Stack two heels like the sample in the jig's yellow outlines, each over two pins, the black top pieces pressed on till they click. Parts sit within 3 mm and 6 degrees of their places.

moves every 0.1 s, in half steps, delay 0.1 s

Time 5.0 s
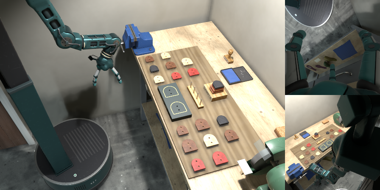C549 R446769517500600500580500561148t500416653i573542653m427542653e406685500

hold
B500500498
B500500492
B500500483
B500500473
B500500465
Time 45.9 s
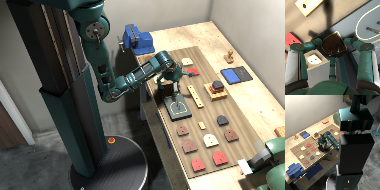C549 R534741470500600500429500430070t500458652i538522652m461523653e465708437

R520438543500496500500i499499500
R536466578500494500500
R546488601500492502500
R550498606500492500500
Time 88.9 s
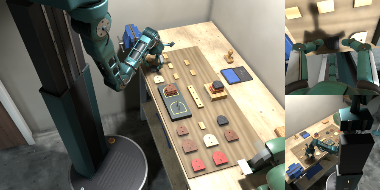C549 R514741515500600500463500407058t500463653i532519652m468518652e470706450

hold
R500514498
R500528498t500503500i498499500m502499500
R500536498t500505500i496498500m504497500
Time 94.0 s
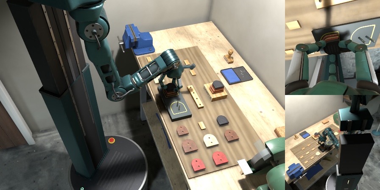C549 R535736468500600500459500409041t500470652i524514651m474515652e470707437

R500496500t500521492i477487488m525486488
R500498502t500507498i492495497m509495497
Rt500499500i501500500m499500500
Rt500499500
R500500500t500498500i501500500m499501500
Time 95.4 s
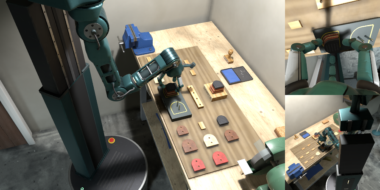C549 R535732468500600500460500409066t500458653i536521652m464521652e472707437

R519488406500514502500
R523496390500514500500
R524502384500514500500
R524502384498516500500
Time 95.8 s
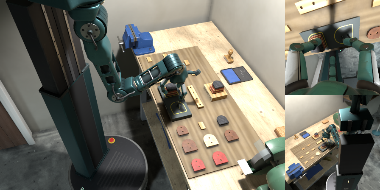C549 R539730448500600501451501413068t500457652i537521652m463521652e474707433

R524500384498516502500
R524500382498516502500
R526500383498516500500
R524502382498516500500
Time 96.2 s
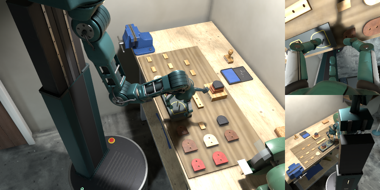C549 R544730424500600501442500419068t500457652i537521652m463521652e480705426

R524502384498516500500
R524504388498516500500
R521522404498512500500
R516542426498510500500
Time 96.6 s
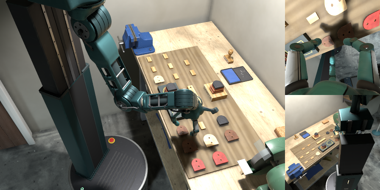C549 R548731401500600500433500426068t500457652i537521652m463521652e486702417

R508552457
R504548482
R500532498
R500516502
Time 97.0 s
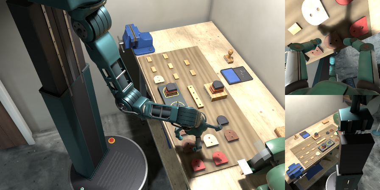C549 R550741393500600500431500428068t500457652i537521652m463521652e485702416

hold
hold
hold
R500506500
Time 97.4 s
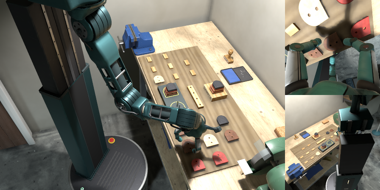C549 R550742393500600500431500428068t500457652i537521652m463521652e485702416

R500514500
R498524502
R498532502t500503500i498499500m502499500
R498530502t500505500i496498500m504498500
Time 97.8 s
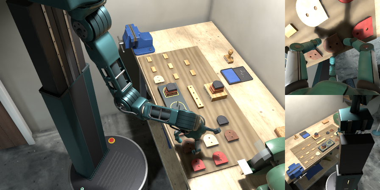C549 R550748393500600500431500428066t500459653i536521652m464521652e484702417

R498520502t500505500
Rt500505500i496498500m504498500
R500502500t500505500i496498500m504498500
Rt500501500i500500501m504498500
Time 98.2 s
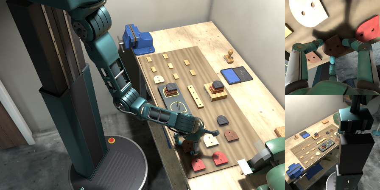C549 R550749393500600500431500428058t500464653i533519652m467519653e483703417

Rt500510497i488493497m512493496
Rt500520493i475486490m525486490
R500498500t500528488i466480482m533481482
R500488500t500527489m533481483
R500472500
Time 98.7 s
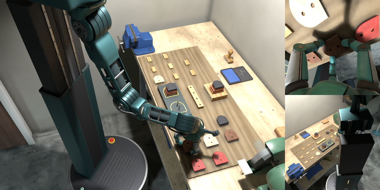C549 R550749393500600500431500428054t500466652i531518652m469518652e483703417

R500446502
R499426510
R495422536
R489434565
